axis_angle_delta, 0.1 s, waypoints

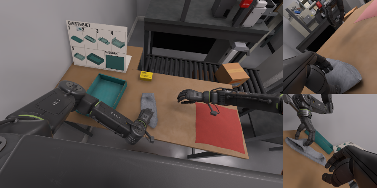R 455 -169 882, 6 46 -89, 13 88 47, 12, tips 12 27 104, 18 51 105, 3 51 105, -11 52 102, -23 54 91. L 351 -1 825, 23 -8 -97, -92 30 -24, 38, tips 13 -14 105, 18 -64 106, 3 -65 105, -10 -65 102, -23 -67 92. Base. Head 8 59. Camera 121 8 1473, 51 8 -86, 14 -99 0

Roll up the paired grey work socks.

right position: -0.1 0.0 0.0; rotation: 0.22 0.21 -0.95 0.4; gripper: 1.2; thumb: 0.0 0.0 0.1; index: 0.0 0.0 0.0; middle: 0.0 0.0 0.0; ring: 0.0 0.0 0.0; little: 0.0 0.0 0.0
left position: 0.0 0.0 -0.4; rotation: -0.04 0.67 -0.75 0.6; gripper: 3.8; thumb: 0.0 0.0 0.0; middle: 0.0 0.0 0.0; little: 0.0 0.0 0.0
base: 0.0 -0.1 0.0
